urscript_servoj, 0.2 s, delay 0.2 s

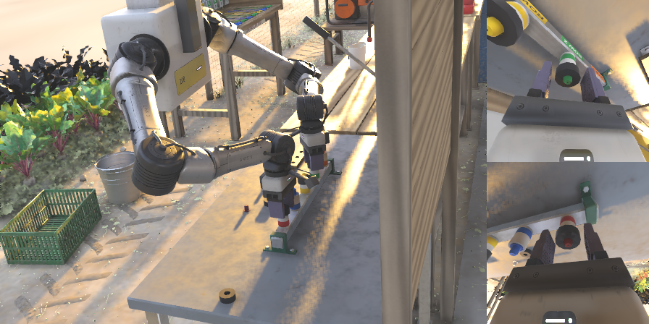R joints 53 55 -79 115 62 -81 -112, 417 -258 104, 1 0 -100, -13 -99 0, 51. L joints 53 21 -78 102 56 -94 107, 433 28 104, -1 0 -100, -51 86 0, 51. Torso joints 423. Camera 855 -1532 837, -35 85 -40, 94 33 -12
servoj([0.9205, 0.9564, -1.3782, 2.0158, 1.0824, -1.4197, -1.9491]) # right
rq_move(117) # right
servoj([0.9230, 0.3627, -1.3595, 1.7847, 0.9809, -1.6475, 1.8654]) # left
rq_move(117) # left
set_torso([0.423])

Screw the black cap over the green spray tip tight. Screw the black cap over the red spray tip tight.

servoj([0.9215, 0.9565, -1.3806, 2.0153, 1.0825, -1.4174, -1.9789]) # right
rq_move(185) # right
servoj([0.9179, 0.3618, -1.3551, 1.7855, 0.9747, -1.6496, 1.8965]) # left
rq_move(184) # left
